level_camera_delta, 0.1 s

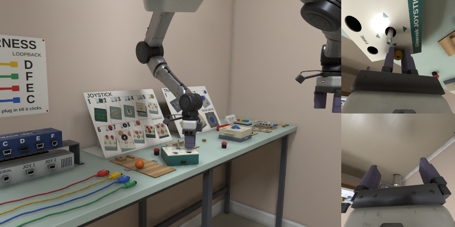R 538 114 938, 0 100 0, -5 0 100, 94. L 84 297 1119, 0 100 0, 21 0 98, 21. Base. Camera 362, 0 15 99, 100 -1 0

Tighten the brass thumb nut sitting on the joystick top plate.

R500500500 L500501500500558500491 B500500500
